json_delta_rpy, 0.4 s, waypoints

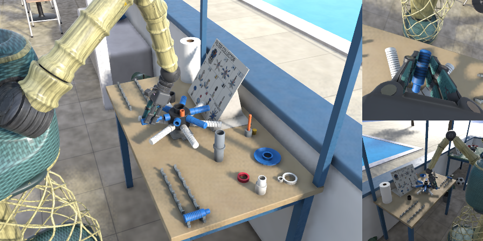R 569 -85 917, -45 12 -89, 27 96 0, 27. Base. Camera -61 -1192 1775, 48 67 -57, 80 -60 -2

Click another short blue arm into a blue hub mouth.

{"arm": {"position": {"x": 1.6, "y": -0.8, "z": -5.7}, "rotation": {"roll": 0.0, "pitch": -0.4, "yaw": 0.0}, "grip": 0.00}}
